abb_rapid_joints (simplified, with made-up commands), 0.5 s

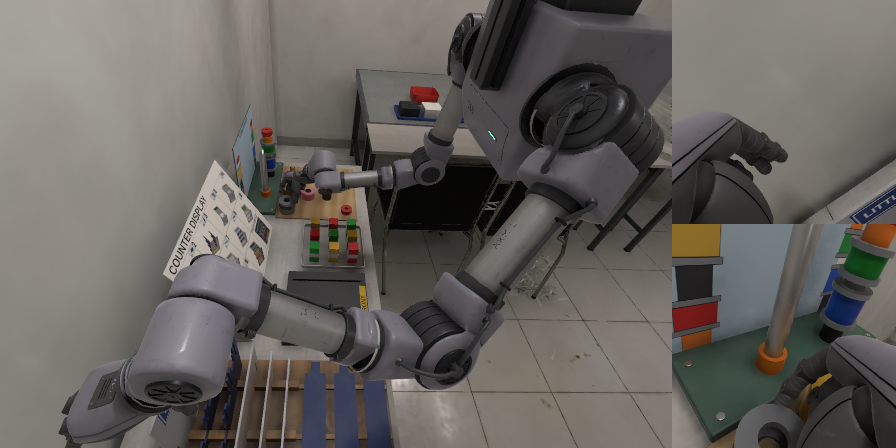R joints 0 3 81 -25 -49 78, 496 -342 874, 28 19 -94, 52 -86 -2, 34, tips 14 12 124, 23 78 126, 5 44 69, -11 40 61, -27 38 56. L joints 33 27 88 29 -84 -1, 615 441 1146, 0 -2 -100, -100 1 0, 96, tips 15 12 123, 26 -105 124, 5 -106 125, -16 -106 122, -40 -102 103. Torso joints 625. Base. Camera 402 605 1633, -7 -73 -68, -100 3 7
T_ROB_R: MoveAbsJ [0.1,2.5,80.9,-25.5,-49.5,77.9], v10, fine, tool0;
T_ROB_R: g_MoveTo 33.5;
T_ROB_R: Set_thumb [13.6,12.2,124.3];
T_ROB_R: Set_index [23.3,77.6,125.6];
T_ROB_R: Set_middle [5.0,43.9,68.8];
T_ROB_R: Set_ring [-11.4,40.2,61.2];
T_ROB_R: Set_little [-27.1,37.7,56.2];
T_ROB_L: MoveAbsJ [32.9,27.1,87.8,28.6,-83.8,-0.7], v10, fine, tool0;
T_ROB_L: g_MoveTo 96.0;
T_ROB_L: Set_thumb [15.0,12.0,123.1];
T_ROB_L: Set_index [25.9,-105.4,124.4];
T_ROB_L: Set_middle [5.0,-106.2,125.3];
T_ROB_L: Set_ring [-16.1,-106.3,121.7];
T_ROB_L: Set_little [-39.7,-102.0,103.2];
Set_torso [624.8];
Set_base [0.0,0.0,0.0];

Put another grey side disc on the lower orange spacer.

T_ROB_R: MoveAbsJ [1.1,5.4,103.4,-16.0,-70.0,65.2], v300, fine, tool0;
T_ROB_R: g_MoveTo 18.7;
T_ROB_R: Set_thumb [16.8,26.0,123.4];
T_ROB_R: Set_index [22.2,64.5,123.6];
T_ROB_R: Set_middle [5.0,44.0,64.0];
T_ROB_R: Set_ring [-11.4,41.1,56.8];
T_ROB_R: Set_little [-27.1,38.7,52.8];
Set_base [0.1,-0.1,0.0];
